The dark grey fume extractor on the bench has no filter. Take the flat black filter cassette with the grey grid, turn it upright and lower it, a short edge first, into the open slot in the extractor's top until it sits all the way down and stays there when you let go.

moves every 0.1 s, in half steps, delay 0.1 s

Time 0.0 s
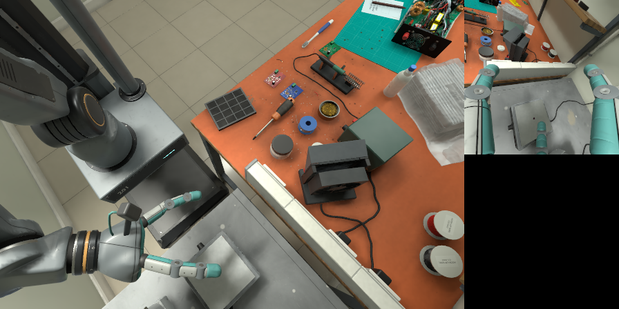C569 R477609251587548508509500400142t500418647i571541647m429541647e406521296

hold
R505502513499496503500
R513508534499492507500
R523516565499484514500
R533524591498478522500
R537528610497474527500
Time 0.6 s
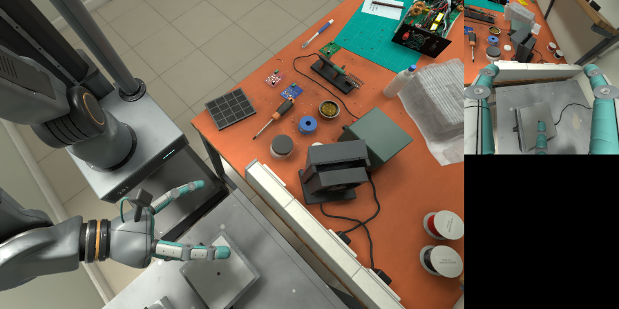C569 R481612261582555514517501401142t500418647i571541647m429541647e407520300

R539530618493474529500
R537532622492474530500
R537532622491472528500
R534534621489472529500
R534534621486474528500
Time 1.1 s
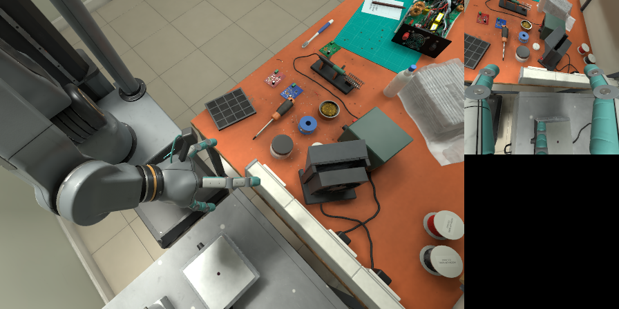C569 R489620288563573525537501407142t500418647i571541647m429541647e408519310

R533534624485474527500
R533532624483474526500
R535534623482474524500
R535534623481476520500
R535538623482478517500
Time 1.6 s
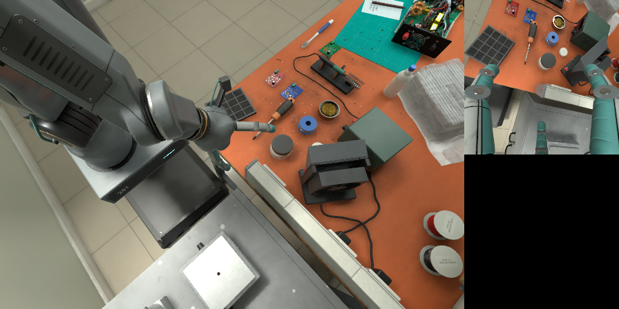C569 R497629316542588524554497416142t500418647i571541647m429541647e415519315

R534544621481478515500
R532552617483478514500
R530560614484478512500
R527562613485480511500
R525564612486480508500
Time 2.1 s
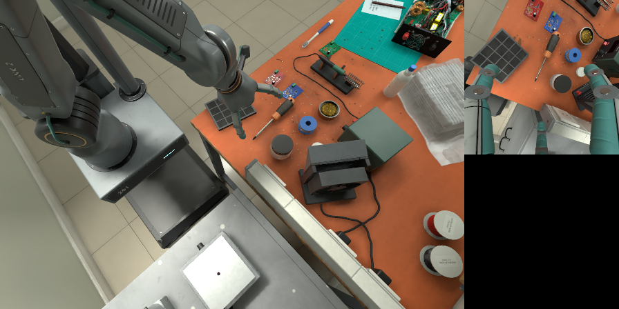C569 R504641342528594517568493427142t500418647i571541647m429541647e433524324

R523562613488482507500
R521562614488482507500
R518560614490482506500
R516558610490480506500
R511546593493484504500
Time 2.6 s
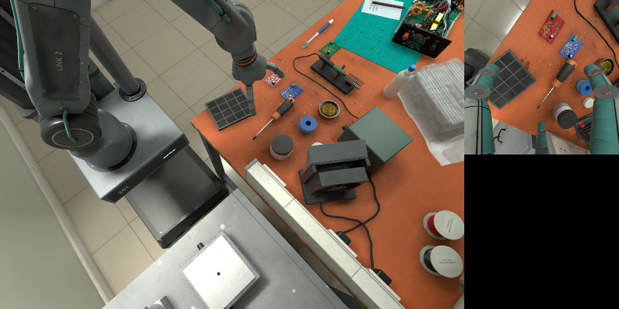C569 R509656368520597511579490439142t500418647i571541647m429541647e449535341

R508534567495488503500
R504520539
R502510520500496500500
R500502509
R499500503
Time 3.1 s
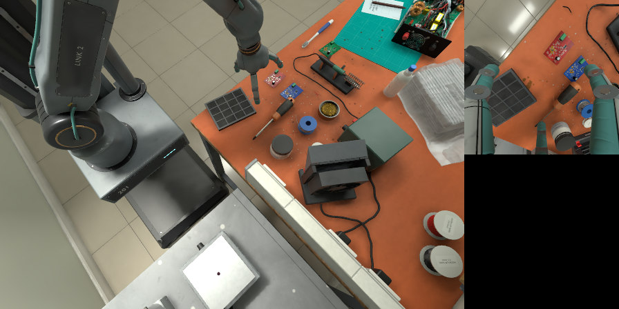C569 R511661378518598509582490444142t500418647i571541647m429541647e453540348

hold
hold
R499498498
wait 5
R498496497
hold
hold
hold
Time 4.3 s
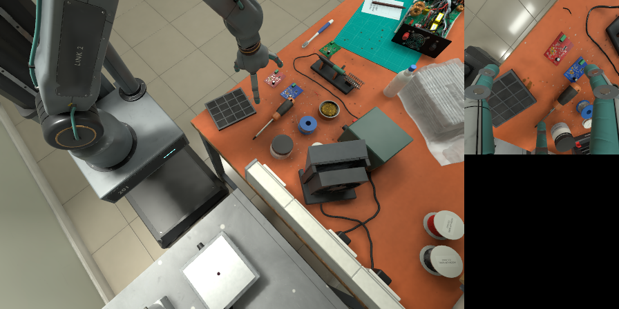C569 R511660378518598509582490444142t500418647i571541647m429541647e453540348

R499502498
R497516495
R493534492500498500500
R490556487
R489568485
R490570487
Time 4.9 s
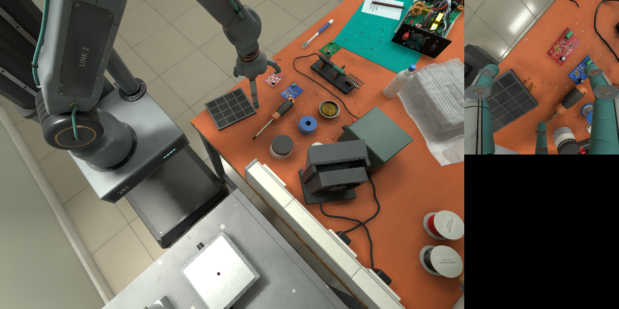C569 R509669376518598509583490445142t500418647i571541647m429541647e457544349

R492560491
R495548496
R498536497
R498522497
R499508498
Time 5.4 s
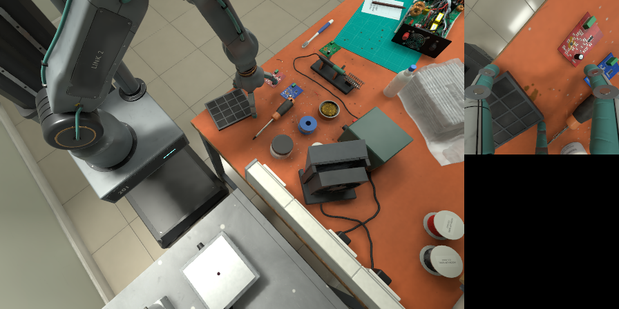C569 R509680375518598509583490445142t500418647i571541647m429541647e463550352

hold
Rt500506500i495497500m505497500
Rt500512500i490494500m510494500
Rt500512500i490494500m511493500
Rt500509500i491495499
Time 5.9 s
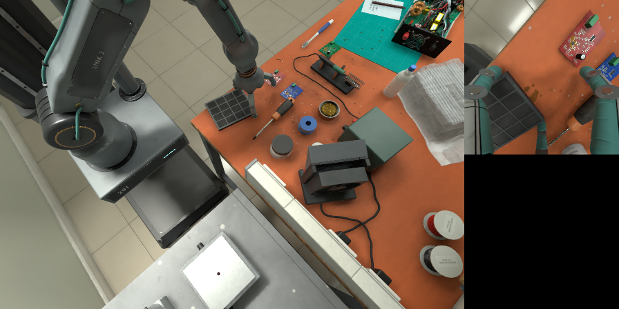C569 R509680375518598509583490445132t500424646i561535647m435539646e463550352

Rt500497501i491495500m499499501
Ri490495499
Ri490494500
Ri490494500
Ri490494500
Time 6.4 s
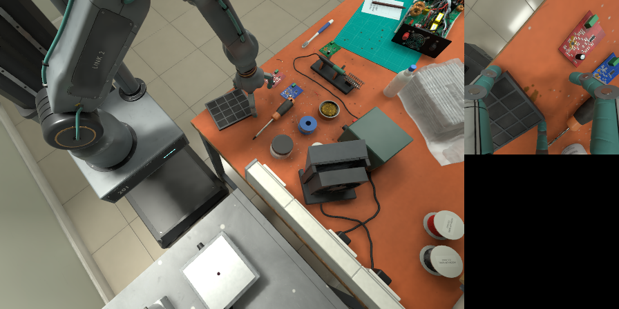C569 R509680375518598509583490445124t500421647i547527647m434539646e463550352

Rt500511501i494496500m509493502
Rt500518502i488493499m518488503
Rt500522502i484491497m526484503
Rm524483503
Rt500523501i489494497m524477501
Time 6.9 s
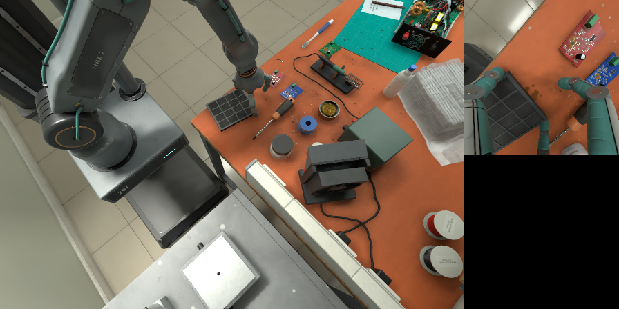C569 R509680375518598509583490445103t500427647i529517644m441543647e463550352

Rm521475501
Rm519473501
hold
Ri500500501m518472502
R499494498
R499480498
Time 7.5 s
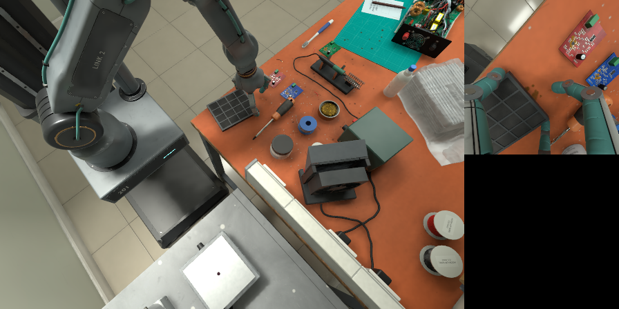C569 R509681375518598509583490445099t500428646i523514643m441544646e463550352

R499462498m518471502
R502442495497500499500
R504428491496502500500
R512420481489504504500m518470502
R519420473486508508500
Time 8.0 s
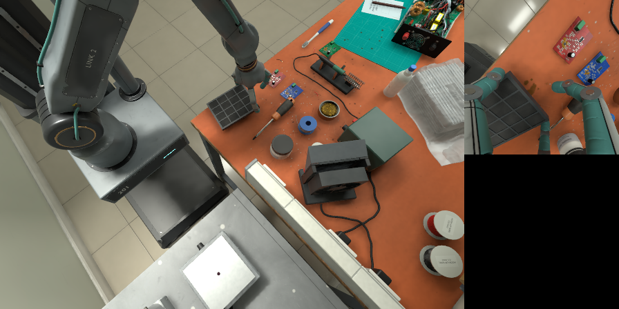C569 R509670374518598508582489445099t500428646i524514644m441543646e457543349

R526426465482510508500
R525436463480510509500
R521450468483508507500
R517462477487506505500t501523503m518470502
R508478486
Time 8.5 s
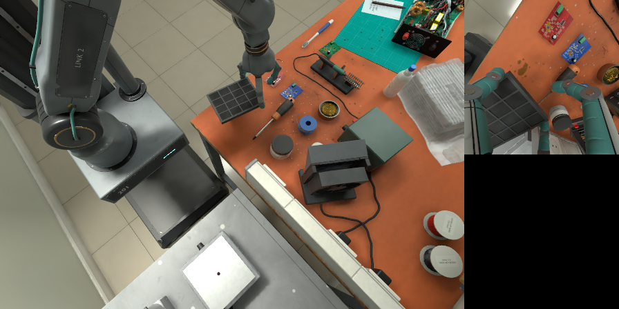C569 R514656367512599494579487441099t500427645i524514644m440542646e454540346

R503490494497502502500
hold
hold
hold
Rt501523502m518471501
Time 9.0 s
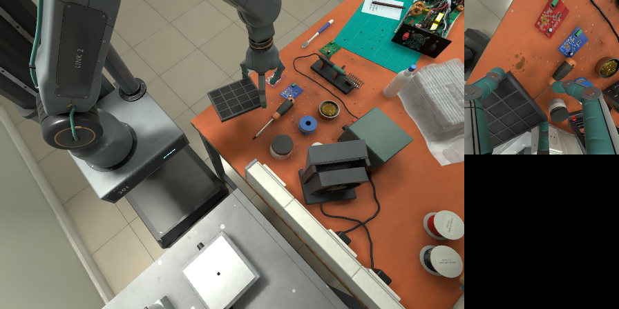C569 R515654366511599492579486440100t500427646i524514644m439541646e454540346

hold
R497500499
hold
hold
R500498500
hold
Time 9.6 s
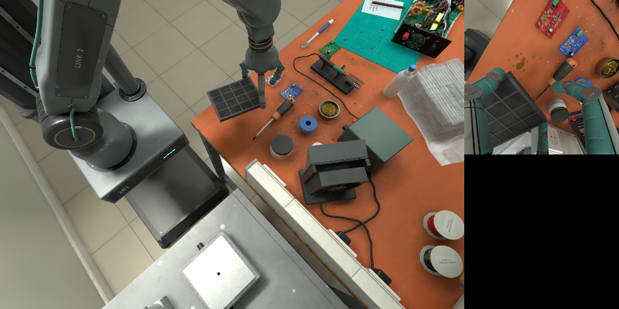C569 R515654366511599492579486440100t500428646i524514644m436540645e454540346

hold
R505486488495506496500
R510472473490512490500
R521454456483520482500
R527442443476526474500
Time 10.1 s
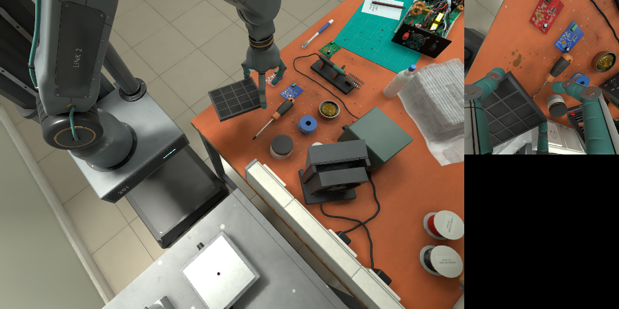C569 R517651362516598486574479436101t500428646i524514644m436540645e452538345

R537428431471534466500
R543420423468538460500
R549416420465542455500
R550414419464542453500
R552414418462544450500
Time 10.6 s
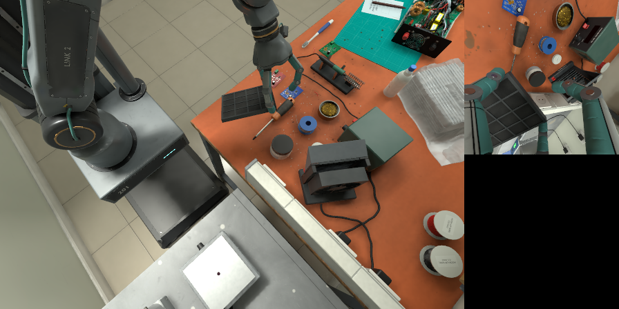C569 R527633344534583457543445428101t500428646i524514644m436540645e448535344

R552412418463544447500
R553414419461544444500t501522502m522472502
R554414421462544441500
R554414426463544438500
R551414427464542436500
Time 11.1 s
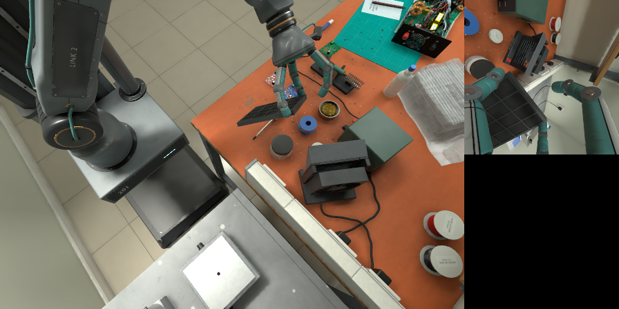C569 R539613326542550424491419442101t500428646i524514644m436540645e453539345

R549416433465540435500
R548424434466540432500
R547440437466538432500
R544462440468536431500
R542484444469532433500
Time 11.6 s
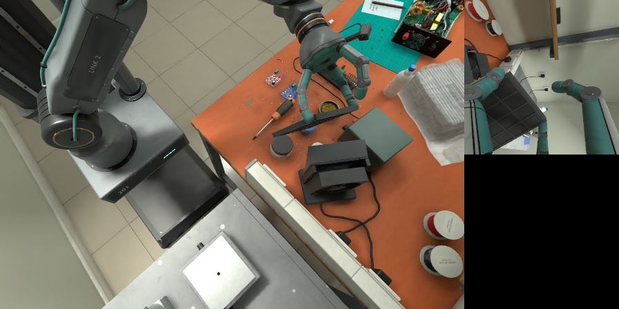C569 R549597311530509405437427473101t500428646i524514644m436540645e467551346

R538502449471528436500
R530516455476524445500
R523520464479520455500
R515516473486514467500
R508512482490508478500
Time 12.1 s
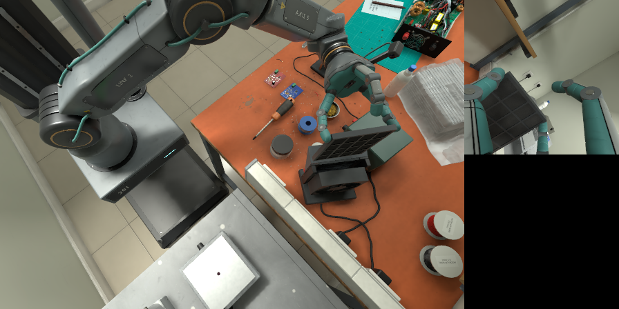C569 R556599302510483402410456498101t500428646i524514644m436540645e482572344

R504506491
R502502495497502495500
hold
hold
hold
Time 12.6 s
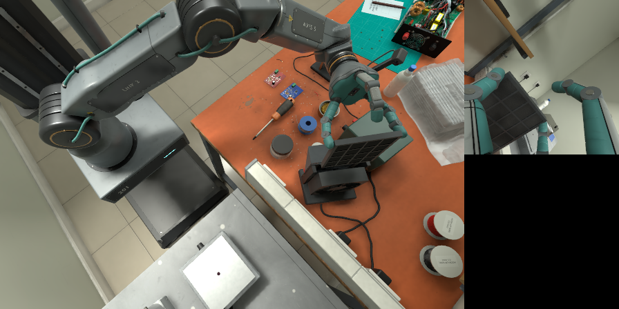C569 R556599300508480402408461501101t500428646i524514644m436540645e484575343

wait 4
Rm523473502
hold
hold
R497496499499500498500
hold
hold
hold
R502514499
R503528498
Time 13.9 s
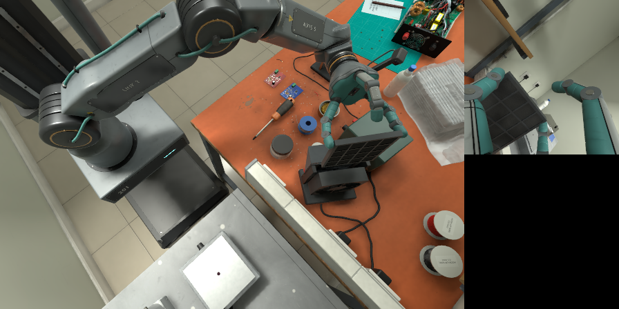C569 R556599301507480402408462501101t500428646i524514644m436540645e484576343

R503536498
R499532498
R492526498
R487522498
R499520498499498507500
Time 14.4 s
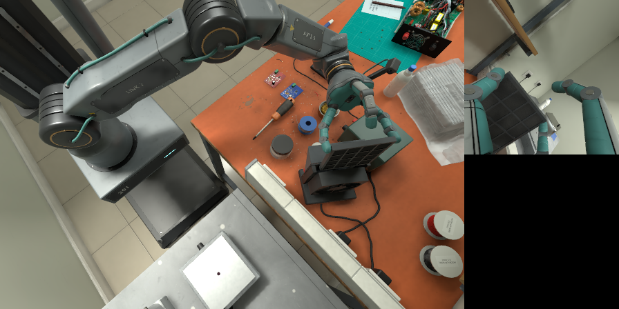C569 R557607300508480402408462501101t500428646i524514644m436540645e486580344

R516522500499500514500
R526524501499500519500
R526522501498500517500
R517514502
R507506501498500505500
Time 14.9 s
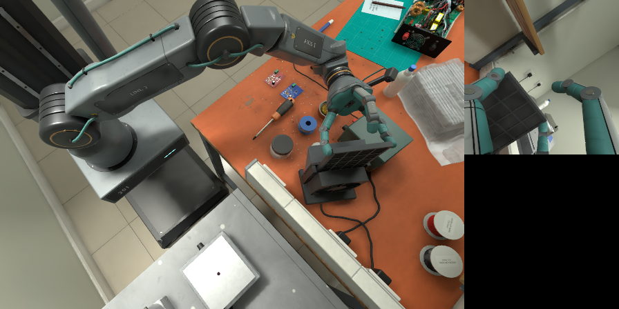C569 R561612301510480403412452501101t500428646i524514644m436540645e488586344

hold
hold
hold
R497518499502498499500
R497536499504498500500
R498544497514498501500
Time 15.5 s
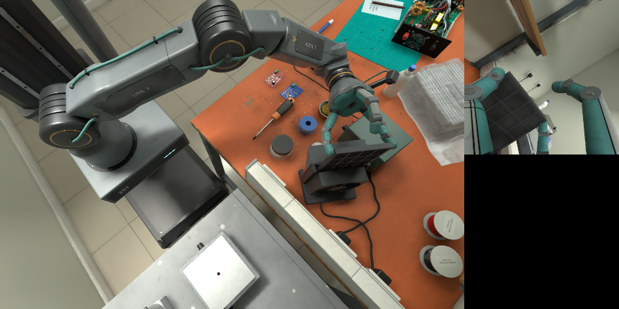C569 R561614301511480403413451501101t500428646i524514644m436540645e489588344

R500540491524500502500
R500534488534500504500
R499532487540500505500t500516503m520485504
R499532487541500507500t500506501m506493502
R499534487542500506500t500499500i501501500m498500500
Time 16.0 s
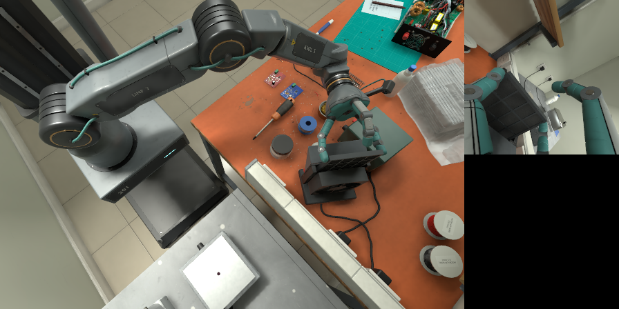C569 R562624299511501401414450490100t500428646i524514644m438542645e488584343

R499536487541500504500t500496499i503502500m495500500
R499536487541500504500t500495499i505503500m495501500
R499536489534500504500t500490500i526515503m493501501
R500532491530500504500t500493501i536521503m495499501
R499530494t500498501i534519502m499498501
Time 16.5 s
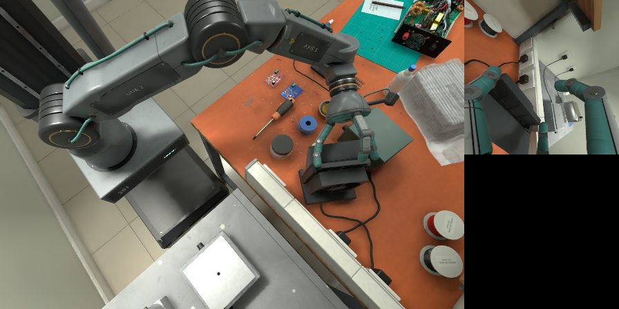C569 R562633296510530405416452475125t500418645i539523647m428544645e486579340

R498526497510500501500t500503501i521512499
R499518498t500504501m501499501
Rt500504501i504502499m501498501
Rm500496501
Rt500503500m500495500
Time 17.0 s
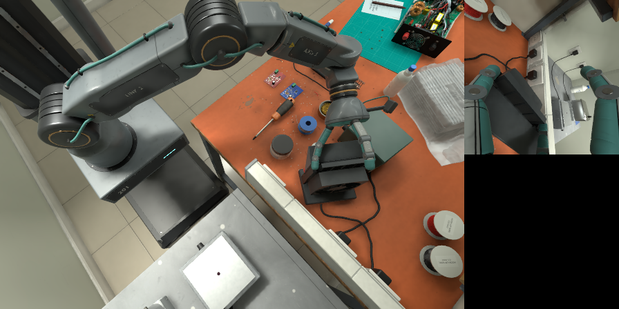C569 R562638296510536407416453472142t500421646i567539647m431544646e487579339

Rt500502501i499499501m500495501
R496500498t500503501i496498502m502495502
R496484505t500501501i498499501m500496501
R495464516500500500500t500497500i502502500m498498500
R494438533507500501500t500496500i506503499m496501499
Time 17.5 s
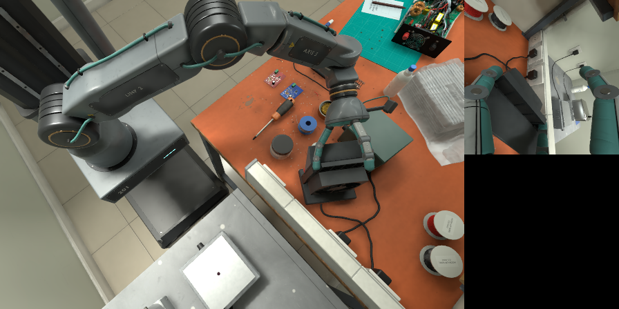C569 R562637297510537407416453472138t500423647i565537648m432540648e486578340

R492422546517500502500t500496499i505503499
R490414552527500503500
R490416552532500505500
R492430543530500504500
R495448532523500503500
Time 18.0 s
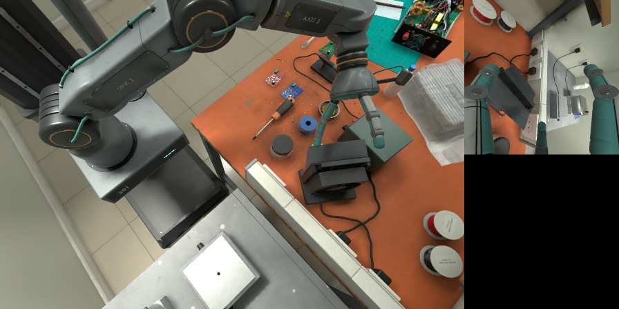C569 R560620307509551415417457465142t500418646i571541647m429541647e480567341

R496470518513500502500
hold
hold
hold
hold
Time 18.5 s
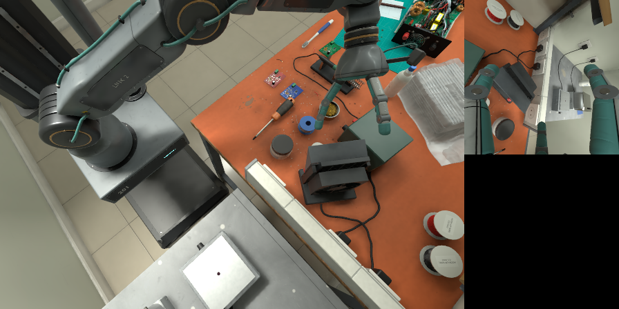C569 R560616311509558419418459461142t500418646i571541647m429541647e479566341

hold
hold
hold
hold
hold
